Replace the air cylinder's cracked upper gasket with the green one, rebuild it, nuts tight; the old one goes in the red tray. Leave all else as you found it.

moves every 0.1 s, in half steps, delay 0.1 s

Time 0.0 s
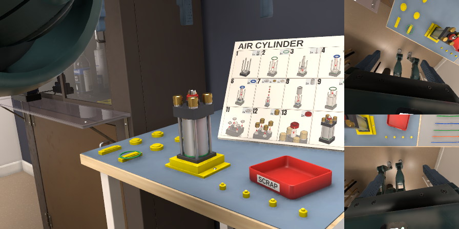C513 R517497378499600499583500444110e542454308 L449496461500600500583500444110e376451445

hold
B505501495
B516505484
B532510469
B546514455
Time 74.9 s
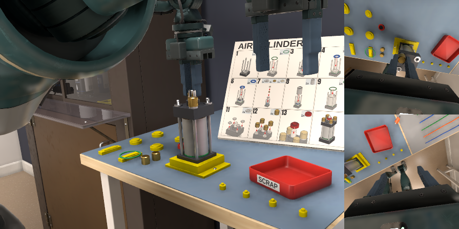C513 R539517381500600500548500412082e548462306 L509537454500600500573500431020e440477484

L500498500501384498500
L500498500501384498500e501486498
L500498500500384500500
L500498500500384500500
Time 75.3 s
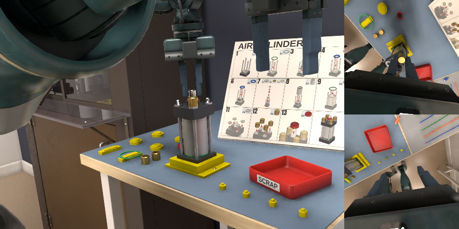C513 R539517381500600500548500412082e548462306 L509537454500600500600500507020e440476483

L500498500500384500500
L500498500500384500500
L500498500500384500500
L500498500502384501500e502484496
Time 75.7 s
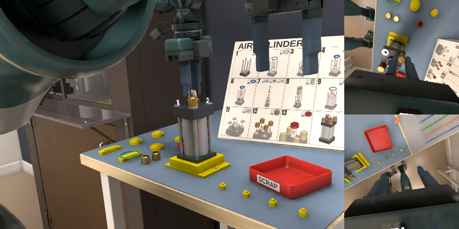C513 R539517381500600500548500412082e548462306 L509537454500600499562501578020e440475483

L500498500502384501500
L500498500501384498500
L500498500501384498500
L500498500500384500500
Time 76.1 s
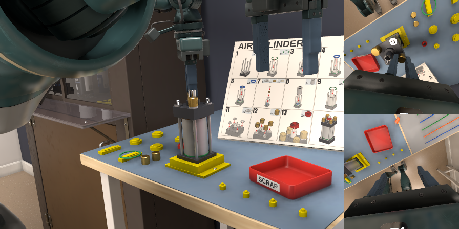C513 R539517381500600500548500412082e548462306 L509537454500600500484500599020e440472483

L500498500500384500500e502482495
L500498500502386501500
L500498500502386501500
L500498500500384500500
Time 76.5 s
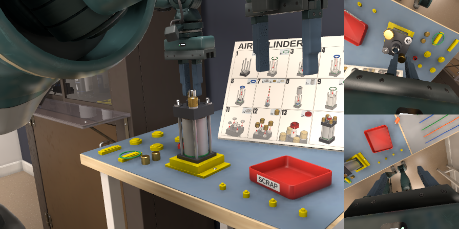C513 R539517381500600500548500412082e548462306 L509537454500600500417500556020e440469482

L500498500500384500500
L500498500500384500500
L500498500500384500500
L500498500500384500500
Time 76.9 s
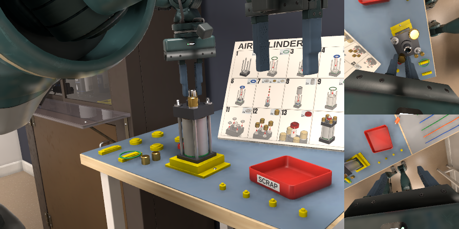C513 R539517381500600500548500412082e548462306 L509537454500600500403500476020e440467481

L500498500500392500510e501476492
L500498500500430500506
L500498500500472500500
hold
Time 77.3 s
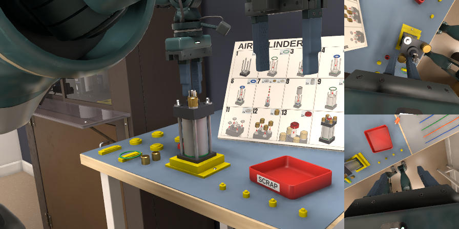C513 R539517381500600500548500412082e548462306 L509536454500600500435500424026e440463480

L500502500500508500500
L500502500500546500500
L500500500500588500500
L499500502500612500500
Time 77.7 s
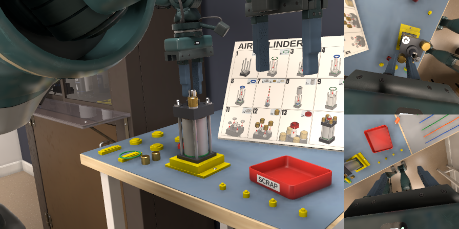C513 R539517381500600500548500412082e548462306 L509536454500600500421500439026e440464480

L500500500500616500500
L500502500500616500500
L500500500500616500500
L500502500500616500500
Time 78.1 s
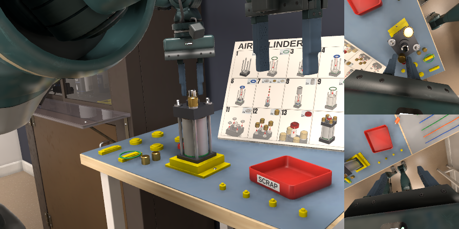C513 R539517381500600500548500412082e548462306 L509536454500600500401500517026e440468482

L500500500500616500500
L500500500500616500500
L500500500500616500500
L500500500500616500500
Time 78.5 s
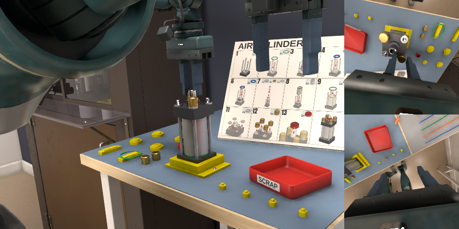C513 R539517381500600500548500412082e548462306 L509536454500600500446500584026e440471482

L500500500500616500500e499506502
L500502500500616500500
L500502500500616500500
L500500500500616500500
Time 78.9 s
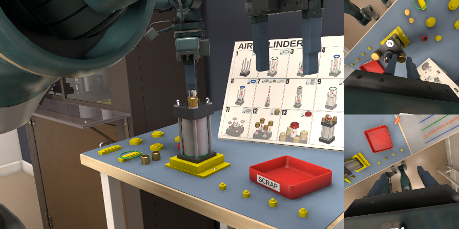C513 R539517381500600500548500412082e548461306 L509537454500600500526500597026e440473483

L500500500500614500500
L500500500500616500500
L500500500500616500500
L500500500500616500500e500502500
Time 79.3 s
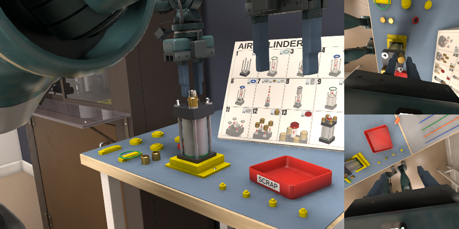C513 R539517381500600500548500412082e548462306 L509537454500600500589500546026e440475483

L498502499499616502500
L500500500499616502500
L500500500500616500500
L500502500500616500500
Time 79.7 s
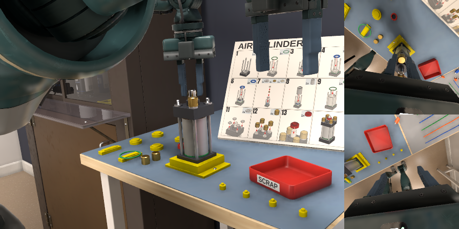C513 R539517381500600500548500412082e548462306 L509537454500600500594500466026e440476483

L500500500500616500500
L500500500500616500500
L500500500500616500500
L500500500500616500500e503500499
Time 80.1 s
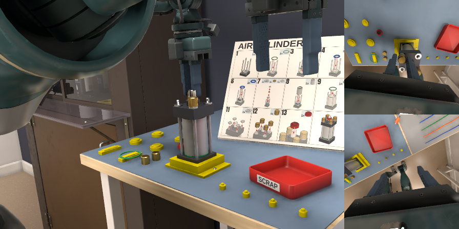C513 R539517381500600500548500412082e548462306 L509537454500600500539500408026e439478484

L500500500500608500500
L500500500500570500500
hold
L500500500502504501500
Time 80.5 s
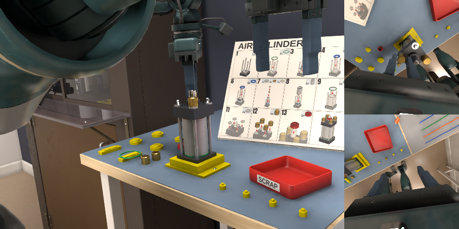C513 R539517381500600500548500412082e548462306 L509537454500600500478500403026e439479484

L500500500502500501474
hold
hold
hold
hold
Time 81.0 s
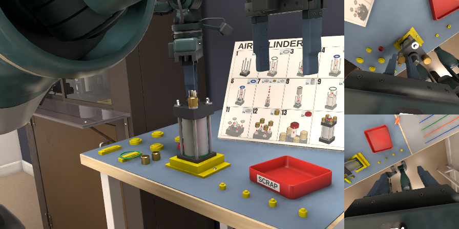C513 R539517381500600500548500412082e548462306 L509537454500600500477500403026e440479484

hold
hold
hold
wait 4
L500500500500454500504
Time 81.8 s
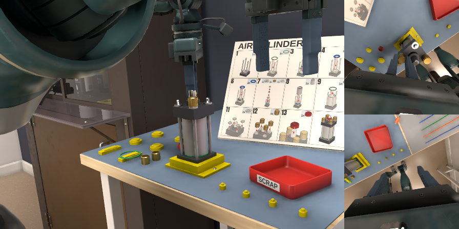C513 R539517381500600500548500412082e548462306 L509537454500600500477500403020e440479484

L500500500500408500500
L500500500500386500500
L500500500500384500500
L500500500501384498500e501486498
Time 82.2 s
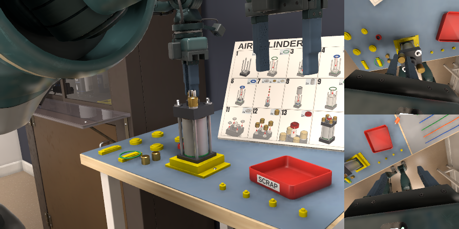C513 R539517381500600500548500412082e548462306 L509537454500600500529500404020e440478484

L500500500501384498500
L500500500500384500500
L500500500500384500500
L500500500500384500500
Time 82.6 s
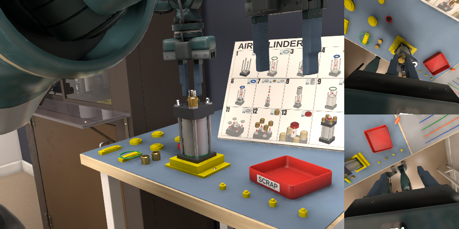C513 R539517381500600500548500412082e548462306 L509537454500600500594500466020e440476483

L500500500501384498500
L500500500501384498500
L500500500500384500500e501488498
L500500500500384500500
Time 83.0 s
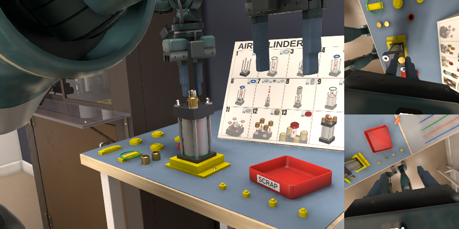C513 R539517381500600500548500412082e548462306 L509537454500600500589500546020e440476483

L500500500500384500500
L500500500500384500500
L500500500500384500500
L500500500500384500500e499486497
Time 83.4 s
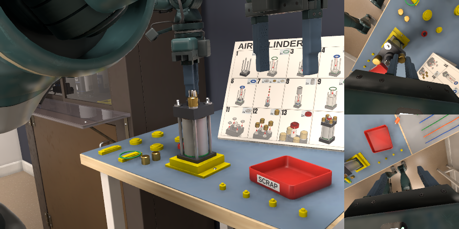C513 R539517381500600500548500412082e548461306 L509537454500600500526500597020e440474483

L500500500500384500500
L500500500502384501500
L500500500502384501500
L500500500500384500500
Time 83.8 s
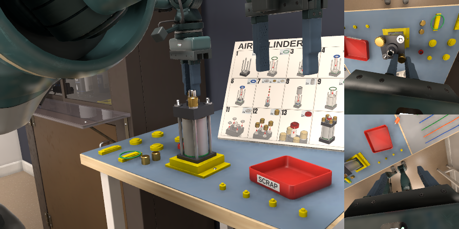C513 R539517381500600500548500412082e548462306 L509537454500600500446500584020e440471482

L500500500501384498500
L500500500501384498500e500482496
L500500500500386500500
L501500498500386500500
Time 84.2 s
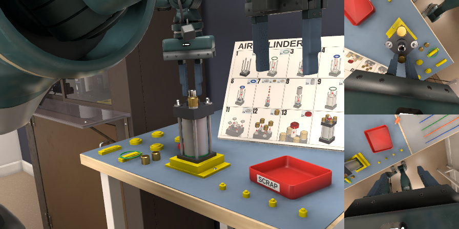C513 R539517381500600500548500412082e548462306 L509537454500600500402500517020e440469482

L501500498500384500500
L501498498500384500500
L501498498500392500510
L500500500500430500506
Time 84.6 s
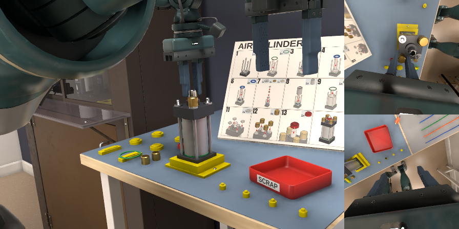C513 R539517381500600500548500412082e548462306 L509537454500600500420500440020e440466481

L500500500500472500500
hold
L500500500500508500500
L500500500500546500500
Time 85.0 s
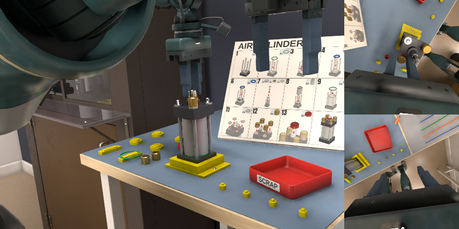C513 R539517381500600500548500412082e548462306 L509537454500600500434500424026e440465480

L500500500500588500500
L499500502500610500500
L499500502500614500500e498508504
L500500500500616500500
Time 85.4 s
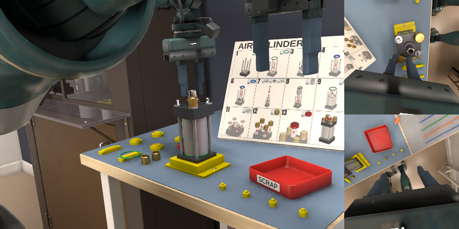C513 R539517381500600500548500412082e548462306 L509537454500600500403500476026e440467481

L500500500500616500500
L500502500499616502500
L500500500500616500500
L500500500500616500500
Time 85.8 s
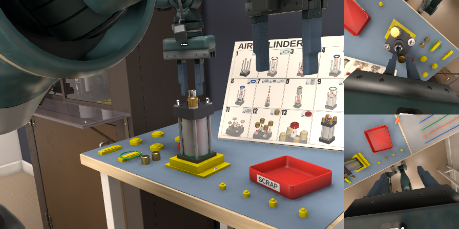C513 R539517381500600500548500412082e548462306 L509537454500600500417500555026e440469482

L500500500500616500500
L500500500500616500500
L500502500500616500500
L500502500500616500500e499506502
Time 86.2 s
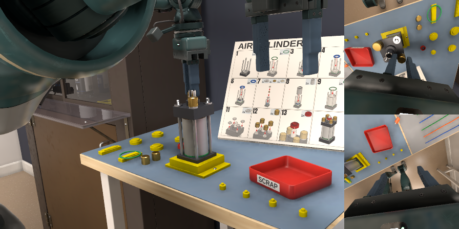C513 R539517381500600500548500412082e548462306 L509536454500600500474500597026e440472483

L500500500500616500500
L500498500500616500500
L500500500500616500500
L500502500500616500500
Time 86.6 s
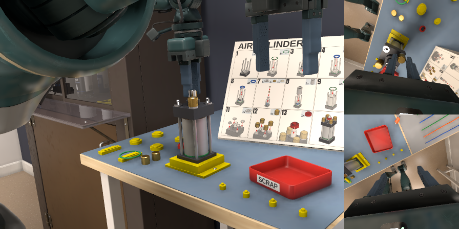C513 R539517381500600500548500412082e548462306 L509536454500600500562500578026e440474483

L500502500499616502500
L500500500499616502500
L500500500500616500500
L500500500500616500500e497500501
